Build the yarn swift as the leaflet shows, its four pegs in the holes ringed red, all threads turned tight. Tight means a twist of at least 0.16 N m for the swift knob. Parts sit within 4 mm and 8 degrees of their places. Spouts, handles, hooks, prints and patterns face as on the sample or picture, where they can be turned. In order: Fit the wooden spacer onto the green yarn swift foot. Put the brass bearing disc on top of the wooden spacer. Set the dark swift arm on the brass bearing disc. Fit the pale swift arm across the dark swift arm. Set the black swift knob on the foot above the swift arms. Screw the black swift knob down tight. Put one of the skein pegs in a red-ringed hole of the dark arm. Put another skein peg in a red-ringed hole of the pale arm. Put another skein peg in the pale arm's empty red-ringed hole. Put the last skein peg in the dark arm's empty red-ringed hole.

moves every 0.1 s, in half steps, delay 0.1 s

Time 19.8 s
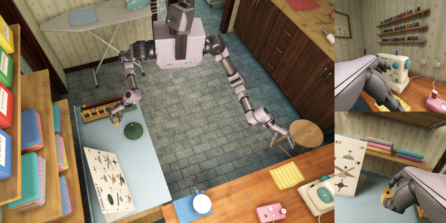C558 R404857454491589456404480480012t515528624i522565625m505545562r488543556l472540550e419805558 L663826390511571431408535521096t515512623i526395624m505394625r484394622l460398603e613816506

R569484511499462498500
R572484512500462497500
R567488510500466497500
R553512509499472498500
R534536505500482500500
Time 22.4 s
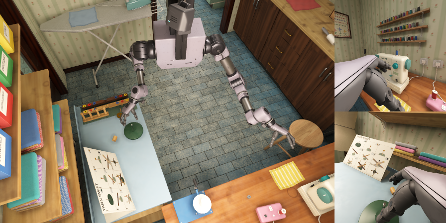C558 R426862457508589456418481446094t515493624i526602626m505602626r489540566l473537559e437802570 L663826390511571431408535521096t515512623i526395624m505394625r484394622l460398603e613816506

hold
R498500486501494502500t500503501i499493501m500496500
R493502468504488502500t500507501i499490501m500492500
R488510441507480505500t500510501i499488500m500489500
R484520421508472506500t500511500i499490500m500489500
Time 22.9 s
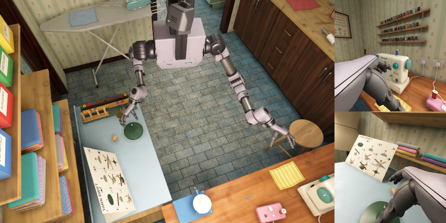C558 R425863454510590458421481442094t515491624i525598626m505602625r489540566l473537559e434804567 L663826390511571431408535521096t515512623i526395624m505394625r484394622l460398603e613816506

R483526417509468508500t500510500i499490500m500489500
R482526422509466511500t500510500i499494500m500489500
R484524439508464512500i500495500m500495500
R486520457505466512500t500506500m500496500
R485518471503466513500i500498500
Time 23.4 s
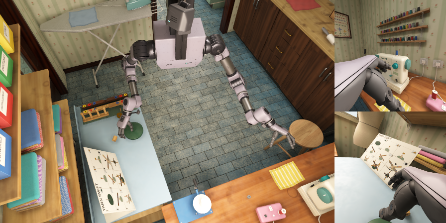C558 R421869434514594468444481420064t515507624i524585625m505585625r489540566l473537559e422813549 L663826389511571431408535521096t515512623i526395624m505394625r484394622l460398603e613816506

R487514479502466514500t500510500i500494500m500495500r500500498l500501498
R487512488502466514500t500501500i500499500m500500501r500500501l500501500
R488512492502466514500m500500501r500500501l500500501
R488512495500466516500m500501500r500500501
R488512495500466516500
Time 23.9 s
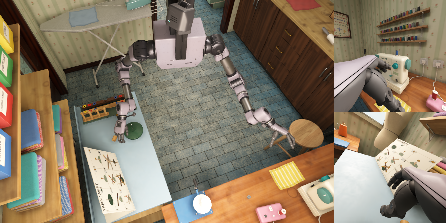C558 R417873429510596475475478406056t515512624i524582625m505583626r489540566l473538559e412811542 L663826390511571431408535521096t515512623i526395624m505394625r484394622l460398603e613816506

R489510494502466514500i500501500
R489510494502466514500
R489512494500464516500
R488512495500466516500
R488512495500466516500
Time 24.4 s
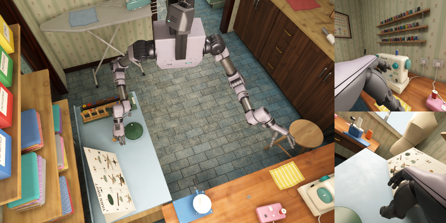C558 R414877427504597478510477403058t515510624i524583625m505583625r489540566l473537560e404807537 L663826390511571431408535521096t515512623i526395624m505394625r484394622l460398603e613816506

R488512495502464514500
R489510494502464514500
R489510494500466516500
R489512496500466516500
R489512496502466514500
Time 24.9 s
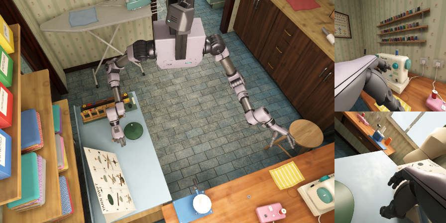C558 R410880426497598478544482412058t515510624i524583625m505583625r489540566l473537560e397804531 L663826390511571431408535521096t515512623i526395624m505394625r484394622l460398603e613816506

R489510494502466514500
R488512495500464516500
R486512499499464514500
R484508506501464513500
R479504513499466514500
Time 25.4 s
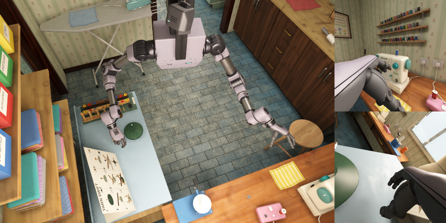C558 R407883425491597477572490431058t515510624i524583625m505583625r489540566l473537560e392801523 L663826390511571431408535521096t515512623i526395624m505394625r484394622l460398603e613816506

R477502523496466514500
R471498539495466512500
R464492553492464509500
R461490561491464508500
R462494560492470507500
